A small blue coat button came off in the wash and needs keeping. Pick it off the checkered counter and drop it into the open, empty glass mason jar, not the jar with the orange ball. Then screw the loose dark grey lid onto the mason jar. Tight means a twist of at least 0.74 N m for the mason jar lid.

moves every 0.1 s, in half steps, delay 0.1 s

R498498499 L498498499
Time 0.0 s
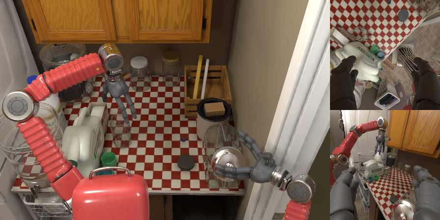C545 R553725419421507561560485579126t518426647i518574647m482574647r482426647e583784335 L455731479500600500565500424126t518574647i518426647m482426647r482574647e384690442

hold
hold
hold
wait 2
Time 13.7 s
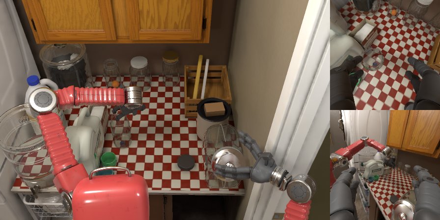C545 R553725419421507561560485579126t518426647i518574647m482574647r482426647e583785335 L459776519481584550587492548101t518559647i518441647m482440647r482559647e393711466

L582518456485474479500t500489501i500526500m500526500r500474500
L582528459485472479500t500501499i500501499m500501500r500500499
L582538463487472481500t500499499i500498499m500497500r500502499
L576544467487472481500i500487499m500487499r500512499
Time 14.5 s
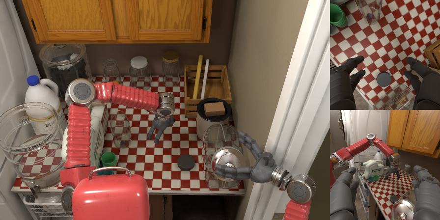C545 R553725419421507561560485579126t518426647i518574647m482574647r482426647e583785335 L495793501490596525555485582097t518557647i518444647m482444647r482556647e426706472

L574554470482470487500e564534514
L572556469482470487500e561540515
L564560473484470488500
L558566475484472488500
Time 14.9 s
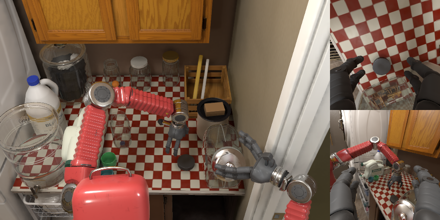C545 R553725419421507561560485579126t518426647i518574647m482574647r482426647e583785335 L512805494495599510533492594097t518557646i518444647m482444647r482556647e441713474

L539564484489480492500
L521562491494488495500
L508546496
L502528497
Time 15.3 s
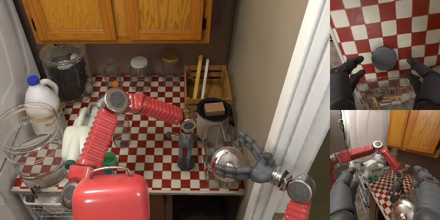C545 R553725419421507561560485579126t518426647i518574647m482574647r482426647e583785335 L521820490499600501517500599097t518557646i518444647m482444647r482556647e451722476

L498510499500500500500
hold
hold
L498496499
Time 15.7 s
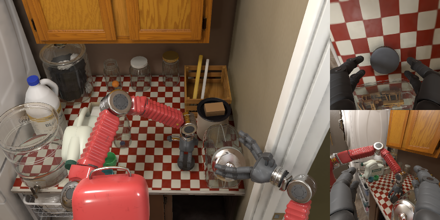C545 R553725419421507561560485579126t518426647i518574647m482574647r482426647e583785335 L522824490499600500517500599097t518557646i518444647m482444647r482556647e452724476

L498500499t500494500i500501500m500502500r500499500
L498510499t500491500i500504500m500505500r500496500
L497522498
L497530498t500498500i500505500m500505500r500496500
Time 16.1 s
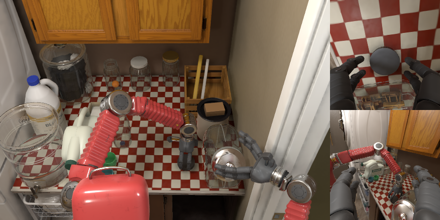C545 R553725419421507561560485579126t518426647i518574647m482574647r482426647e583785335 L522826490499600500517500599089t518550646i518445647m482446647r482554647e453724476

L497530498i500505500m500505500r500496500e502524507
L498522499t500501500i500505500m500505500r500496500e501520506
L498512499t500499500i500505500m500505500r500496500e502508501
L498502499t500497500i500505500m500505500r500496500
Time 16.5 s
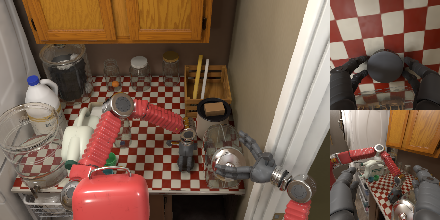C545 R553725420421507561560485579126t518426647i518574647m482574647r482426647e583785335 L521833490499600500517500599083t518550646i518451647m482452647r482550647e454728477

Lt500497500i500505500m500505500r500496500
Lt500497500i500505500m500505500r500496500
Lt500497500i500505500m500505500r500495500
Lt500497500i500505500m500505500r500495500
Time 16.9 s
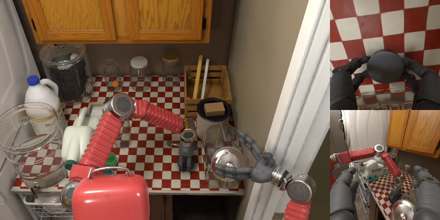C545 R553725419421507561560485579126t518426647i518574647m482574647r482426647e583785335 L521833490499600500517500599074t518546646i518456647m482457646r482546647e454729477

Lt500496500i500505500m500501500r500500499
Lt500495500i500501500
Lt500493500i500510499m500511499r500489499
Lt500478497i500532493m500533493r500466494
Lt500464491i500550481m500551481r500450484
Lt500460488i500554477m500554477r500446480
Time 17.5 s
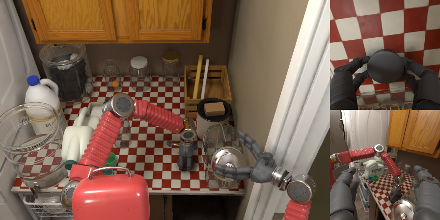C545 R553725419421507561560485579126t518426647i518574647m482574647r482426647e583785335 L521833490499600500517500599066t519543647i518460647m482460646r482543646e454729477

hold
L498496499t499462488r500447479
L498486496
L493472492500498500500
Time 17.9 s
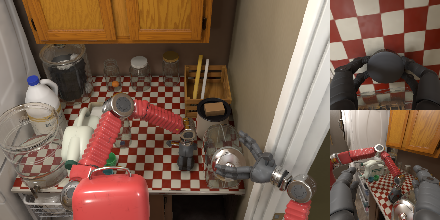C545 R553725419421507561560485579126t518426647i518574647m482574647r482426647e583785335 L521833490499600500517500599064t519541646i518461646m482461646r482542646e454728477

L485454484500490500500
L475438477500482500500
L457422474500472500500
L441416476500466500500e420456498
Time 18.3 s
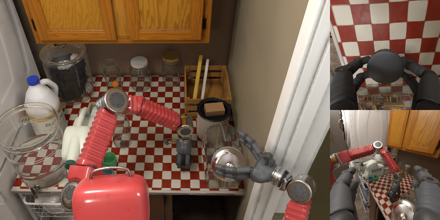C545 R553725419421507561560485579126t518426647i518574647m482574647r482426647e583785335 L517822486500600500507500600064t519541646i518461646m482461646r482542646e449722476

L427422484500462500500e400474504
L418432497500462500500
L417438509500462500500
L419444515499462502500
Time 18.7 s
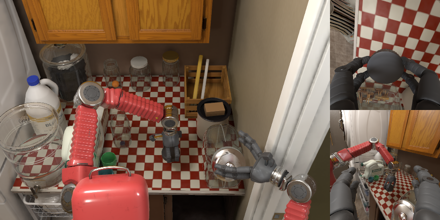C545 R553725419421507561560485579126t518426647i518574647m482574647r482426647e583784335 L501806484501600501479499598064t519541646i518461646m482461646r482542646e429713476

L425446524499462502500
L428446534499460502500
L435444542499460502500
L439444547499462502500
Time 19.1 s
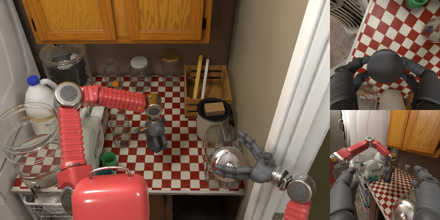C545 R553725419421507561560485579126t518426647i518574647m482574647r482426647e583785335 L487796489501600500455500589064t519541646i518461646m482461646r482542646e411711473

L442446552500464503500
L441446556502462501500
L440454555500462500500
L437462556499462502500
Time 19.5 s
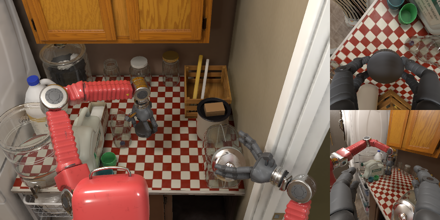C545 R553725419421507561560485579126t518426647i518574647m482574647r482426647e583785335 L473783502501600500429500570064t519541646i518461646m482461646r482542646e399711469

L433470558500462503500
L431480556502462501500
L425488554502462501500
L426494547502464501500
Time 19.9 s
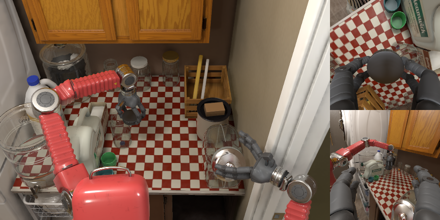C545 R553725419421507561560485579126t518426647i518574647m482574647r482426647e583785335 L458778514500600500411500546064t519541646i518461646m482461646r482542646e392714467

L433500538502472501500
L442506532500480500500
L461514519499488502500
L482520507e493516502
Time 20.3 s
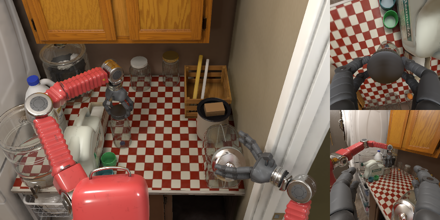C545 R553725419421507561560485579126t518426647i518574647m482574647r482426647e583785335 L444779523501600500404501528064t519541646i518461646m482461646r482542646e385719466

L497512500502500501500e495516504
Le499506502
hold
hold
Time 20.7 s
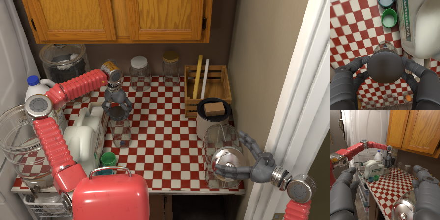C545 R553725419421507561560485579126t518426647i518574647m482574647r482426647e583785335 L443782523500600500404500527064t519541646i518461646m482461646r482542646e384721466

L498498499
L498504499
L498508499
L498510499
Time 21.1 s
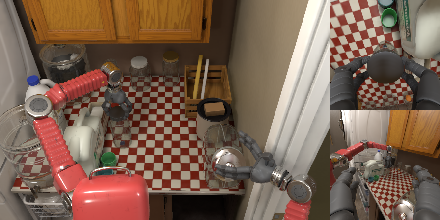C545 R553725419421507561560485579126t518426647i518574647m482574647r482426647e583785335 L443783523500600500404500527064t519541646i518461646m482461646r482542646e384721466

L498512499
L498512499i501553477m501553477r501447479
L498510499i501553477m501553477r501447479
L498510499i501553477m501553477r501447479
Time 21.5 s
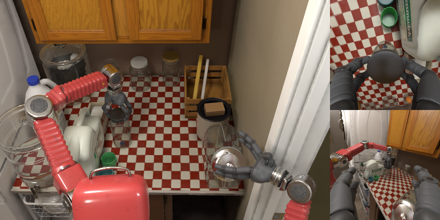C545 R553725419421507561560485579126t518426647i518574647m482574647r482426647e583785335 L443786523500600500404500527064t519541646i518461646m482461646r482542646e384722467

L498512499i501553477m501553477r501447479
L498512499i501553477m501553477r501447479
L498510499i501553477m501553477r501447479
L498512499i501553477m501553477r501447479
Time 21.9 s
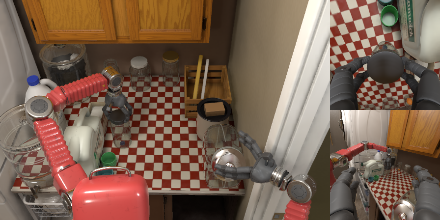C545 R553725419421507561560485579126t518426647i518574647m482574647r482426647e583785335 L443788523500600500404500527064t519541646i518461646m482461646r482542646e383724467

L498514499i501553477m501553477r501447479
Li501553478m501553477r502447480
Li502553478m502553477r502447480
Li502553478m502553477r502447480
Li502553478m502553477r502447480
L497514498499504502500i502553478m502553477r502447480
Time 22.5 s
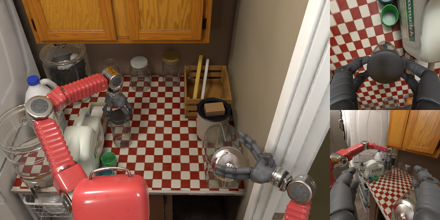C545 R553725419421507561560485579126t518426647i518574647m482574647r482426647e583785335 L443789523500600501404500527064t519541646i518461646m482461646r482542646e384724467

L497518498499532502500i502553478m502553477r502447480
L495522496500560500500i502553477m502553477r502447479
L495524496500574500500
L495526496499576502500
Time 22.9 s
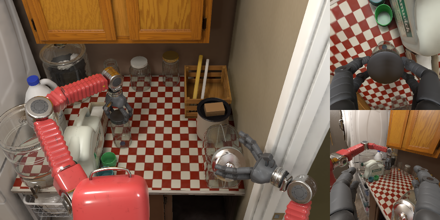C545 R553725419421507561560485579126t518426647i518574647m482574647r482426647e583785335 L444789523500600501409499542064t519541646i518461646m482461646r482542646e383725467

L494526498498576503500
L494526498498574503500
L494528498499574502500
L494528498497576500500
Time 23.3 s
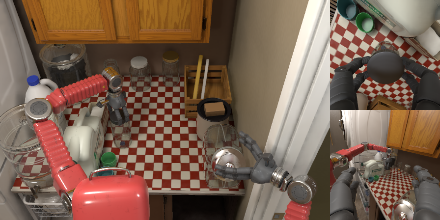C545 R553725419421507561560485579126t518426647i518574647m482574647r482426647e583785335 L443789523500600501452499588064t519541646i518461646m482461646r482542646e382727468

L494528498499576502500
L496526499499576502500
L494528501499576502500
L494528501499576502500
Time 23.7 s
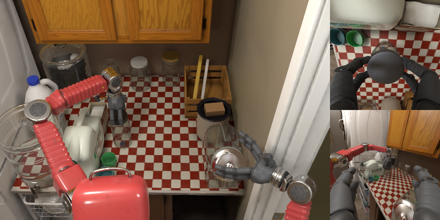C545 R553725419421507561560485579126t518426647i518574647m482574647r482426647e583785335 L443789523500600501507499600064t519542646i518462646m482461646r482542646e382729468

L496528499499576502500
L494528501499576502500
L494528501499576502500
L496528499499576502500
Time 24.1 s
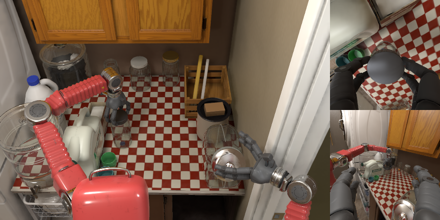C545 R553725419421507561560485579126t518426647i518574647m482574647r482426647e583785335 L443789523500600501553499585064t519542646i518462646m482461646r482542646e381731468

L496528499497576500500
L494526501497574500500
L494528501499576502500
L496528499499576502500
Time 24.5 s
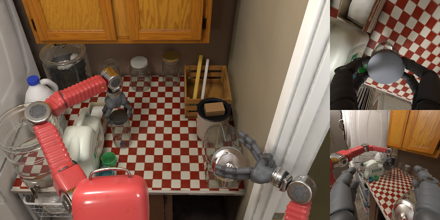C545 R553725419421507561560485579126t518426647i518574647m482574647r482426647e583785335 L443789523501600501593499536064t519542646i518462646m482461646r482542646e381732468

L496528499498554503500
L496528499496524502500
hold
hold
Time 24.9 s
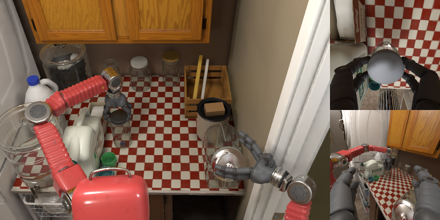C545 R553725419421507561560485579126t518426647i518574647m482574647r482426647e583785335 L443789523500600501600500500064t519542646i518462646m482461646r482542646e381732469

R491510506498504499500t500501500 L496516499
R481524506497508500500t500504500i500496500m500496500r500504500 L497500498
R468540506496512502500t500507500i500493500m500493500r500507500 L499474494499502502500
R458556506496518502500t500508500i500490500m500490500r500510500 L505444489
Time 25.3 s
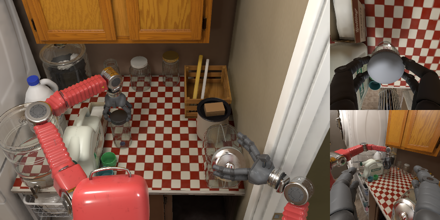C545 R551728420423507564562486577126t518428647i518573647m482573647r482427647e582787333 L443789523500600500600500499064t519542646i518462646m482461646r482542646e381732469

R448572504494524501500t500509502i500486503m500486503r500514503 L523416475
R440586503494528501500t500498500i500501500m500501500r500499500 L540412460
R439586505493528502500t500499499i500501499m500501499r500499499 L556436444
R437590508493528502500t500500499i500502498m500502498r500498498 L567464432
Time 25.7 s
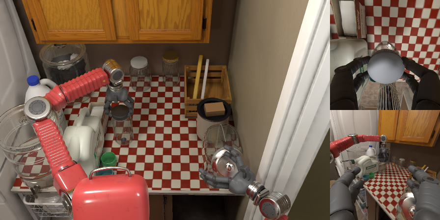C545 R542741422433509574573489567108t518437648i518561648m482561648r482439648e578800324 L446777519500600500600500499064t519542646i518462646m482461646r482542646e384723467

R437588508495528504500t500504499i500500499m500500499r500500499 L572480429e527466500
R435590507495528504500t500517502i500476502m500476502r500524502e442570475 L576486427
R437588508496528502500t500501500i500500499m500500499r500500499 L574488426
R436590510496530502500i500503499m500503499r500497499 L577488425498500499500
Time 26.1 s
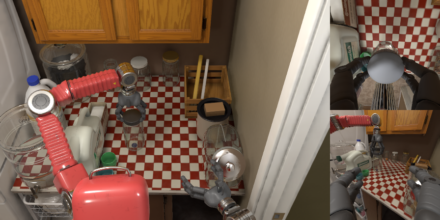C545 R527764424453512587587495548104t518440647i518560647m482560647r482440647e569814316 L463770503499600500600501499064t519542646i518462646m482461646r482542646e390714467

R439586512495530504500 L576488427
R440584518496528505500 L574488426
R440580535498526503500 L574488423
R447568553499522502500 L572488422
